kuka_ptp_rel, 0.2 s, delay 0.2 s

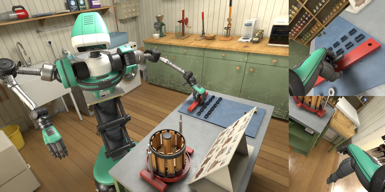R joints 24 116 -48 135 -119 20 -141, 367 -346 136, 0 -1 -100, 96 26 0, 96, tips 15 -12 123, 21 105 125, 4 106 125, -12 107 122, -28 104 102. L joints 116 120 -130 92 77 -31 3, 300 657 36, 0 0 -100, -91 -41 0, 31, tips 15 -22 124, 21 -68 125, 4 -69 125, -13 -68 122, -28 -68 109. Torso joints 259. Base. Camera 1194 -177 808, -80 33 -50, 44 89 -10

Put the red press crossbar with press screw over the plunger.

R: PTP_REL {A1 0.02, A2 0.29, A3 -0.32, A4 -0.03, A5 0.06, A6 -0.51, A7 -0.10}
L: PTP_REL {A1 -1.51, A2 1.26, A3 3.65, A4 2.27, A5 -0.48, A6 -2.38, A7 0.46}
L: GRIP(15.7)
L: SET_index({index_x -0.4, index_y 1.0, index_z -0.6})
